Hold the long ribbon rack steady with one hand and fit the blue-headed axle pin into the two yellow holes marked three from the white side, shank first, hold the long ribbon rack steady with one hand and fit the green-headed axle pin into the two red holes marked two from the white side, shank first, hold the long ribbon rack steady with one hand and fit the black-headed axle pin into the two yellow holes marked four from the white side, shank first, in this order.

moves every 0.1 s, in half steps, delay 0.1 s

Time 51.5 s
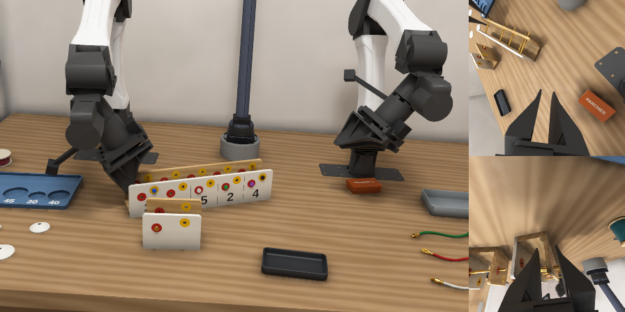C525 R453625469551584521464498593030 L559602489441581496567551554020

R481458484
R475448484496500506500
R471440485493500509500
R467434487492500514500
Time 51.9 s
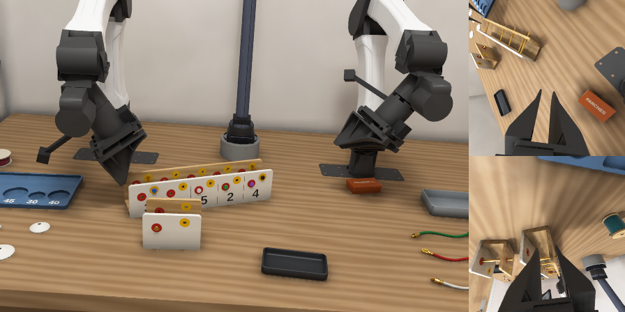C525 R450617466549585519464499593030 L559602489441581496567551554020

R466434489491502516500
R474446493493502515500
R482460498495502510500
R489476500
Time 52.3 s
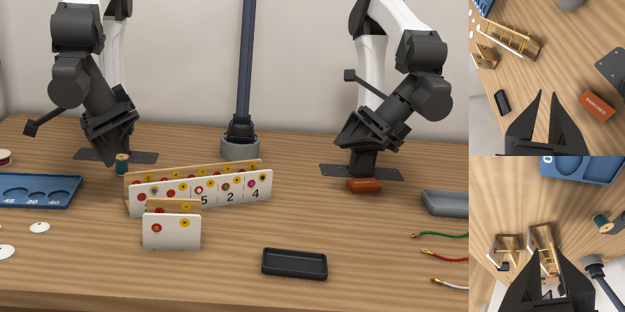C525 R445608464541590516465500594030 L559602489441581496567551554020

R494486500497502503500
hold
hold
hold
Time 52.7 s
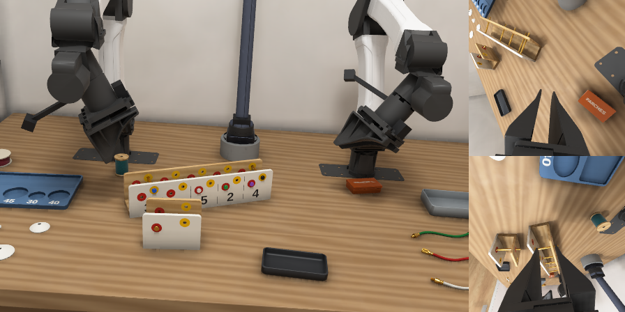C525 R445606464540590515465500594030 L559602489441581496567551554020

hold
hold
hold
hold
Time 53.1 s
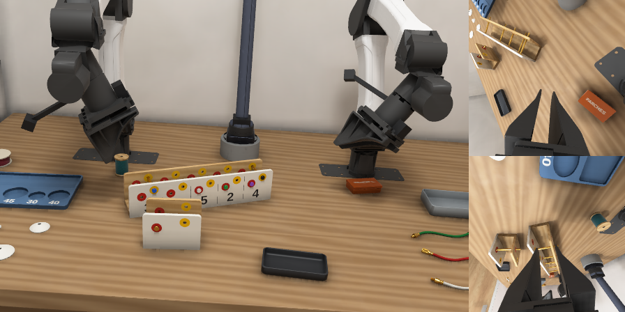C525 R445606464540590515465500594030 L559602489441581496567551554020

hold
hold
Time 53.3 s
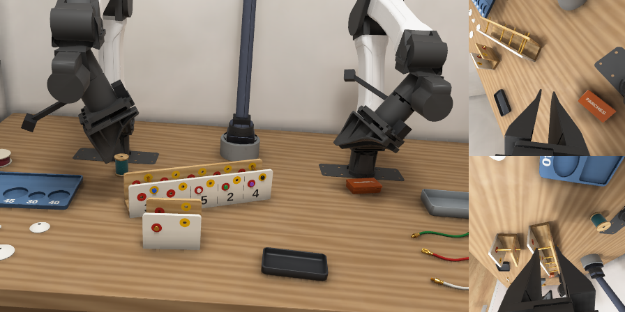C525 R445606464540590515465500594030 L559602489441581496567551554020

hold
hold
hold
hold
hold
hold
hold
hold
hold
L499494498
done
